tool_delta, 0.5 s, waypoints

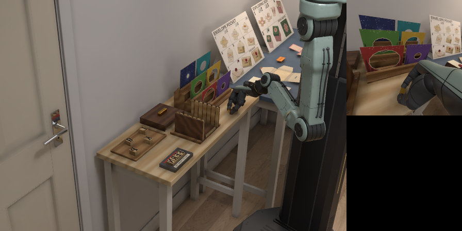R 289 1157 2060, -45 88 -12, -26 0 96, 6, tips 20 37 148, 21 72 150, 8 52 88, -13 48 78. Base. Camera 1181, 0 50 86, 100 -1 0

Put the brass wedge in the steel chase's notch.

R510500481500500500494t501508498i501493498m500500492r500501493 B500500500
